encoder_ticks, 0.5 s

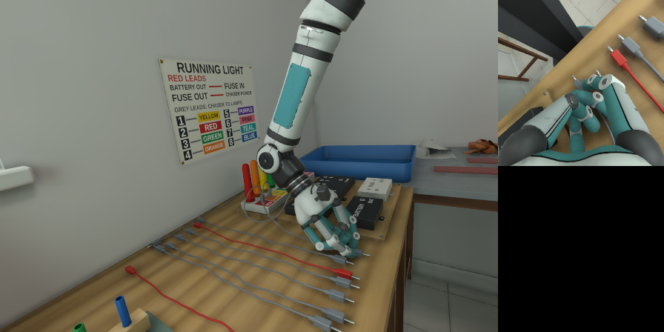R joints -2 55 98 7 70 5, 421 41 10, -68 9 -73, 72 -11 -68, 18, tips 0 29 99, 15 -4 145, 6 -9 116, -6 -10 116, -7 0 140. Torso joints 659. Base. Camera 308 489 319, 59 -77 -24, -80 -58 -13
2027,2672,3166,2129,2840,2105,18,0,29,99,15,-4,145,6,-9,116,-6,-10,116,-7,0,140,659,0,0,2048

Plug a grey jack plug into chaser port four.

2041,2641,3172,2119,2865,2102,19,0,28,100,4,-1,139,-5,-11,106,6,-11,105,3,-1,134,659,0,0,2048
